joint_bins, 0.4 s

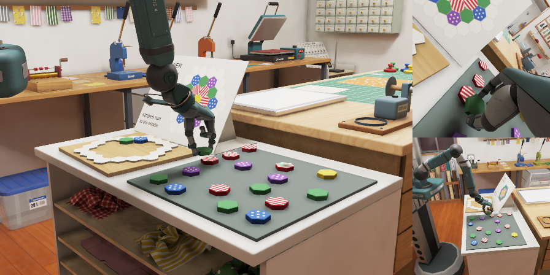R joints -13 57 113 -30 -8, 573 131 61, 8 -7 -99, 94 34 5, 25, tips 15 19 124, 15 72 125, 7 45 64. Torso joints 748. Base. Camera 137 -961 399, 36 90 -25, 92 -38 -1

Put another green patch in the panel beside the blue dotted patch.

91 130 123 127 129 26 128 128 128 128 128 128 128 128 128 128 128 128 128
